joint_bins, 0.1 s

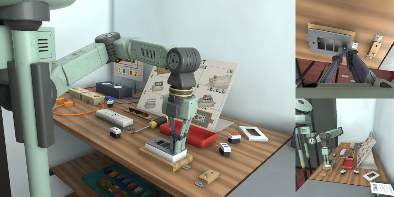R joints 4 107 83 120 72 87 -111, 387 -376 60, 0 0 -100, -24 -97 0, 8. Torso joints 584. Base. Camera -281 -521 384, 91 33 -27, 35 -94 4

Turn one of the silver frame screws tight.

128 123 125 129 131 133 169 0 128 128 128 128
